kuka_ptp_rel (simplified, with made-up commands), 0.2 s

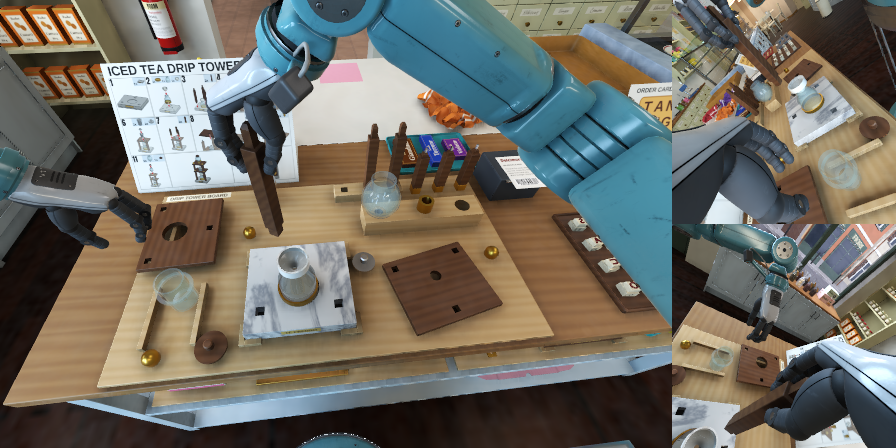R joints 91 12 -60 101 72 -85 22, 460 61 1080, 0 -1 -100, 49 87 0, 16, tips 15 32 124, 25 63 125, 7 63 125. L joints 46 57 -24 101 95 -86 -47, 469 303 944, 0 0 -100, -27 96 0, 39, tips 15 -20 124, 24 -74 125, 6 -74 126. Torso joints 271. Base. Camera 158 -7 1320, 63 -6 -78, -10 -100 0

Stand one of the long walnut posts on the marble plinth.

R: PTP_REL {A1 -0.58, A2 -2.18, A3 -0.27, A4 1.53, A5 1.62, A6 0.32, A7 -2.09}
R: GRIP(1.2)
